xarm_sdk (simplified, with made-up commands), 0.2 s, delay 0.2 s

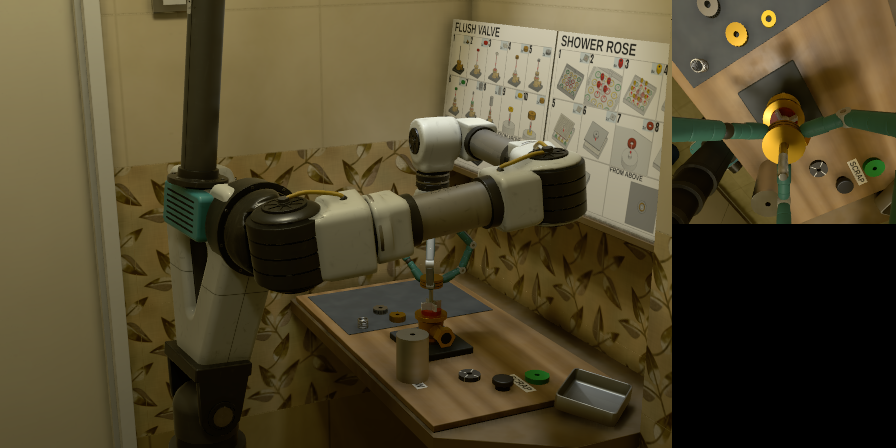R 483 58 115, 0 0 -100, 36 -93 0, 35, tips 0 -23 167, 21 12 167, -21 12 167. Camera -503 -1278 727, 49 83 -27, 86 -51 -2
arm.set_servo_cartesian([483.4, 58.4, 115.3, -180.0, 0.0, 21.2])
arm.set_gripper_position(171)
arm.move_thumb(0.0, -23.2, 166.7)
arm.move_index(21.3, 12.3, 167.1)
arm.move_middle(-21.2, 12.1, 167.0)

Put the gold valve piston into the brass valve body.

arm.set_servo_cartesian([482.8, 59.3, 86.4, -179.9, -0.1, 21.2])
arm.set_gripper_position(99)
arm.move_thumb(0.0, -18.0, 164.2)
arm.move_index(14.1, 8.1, 164.0)
arm.move_middle(-13.7, 7.8, 163.2)
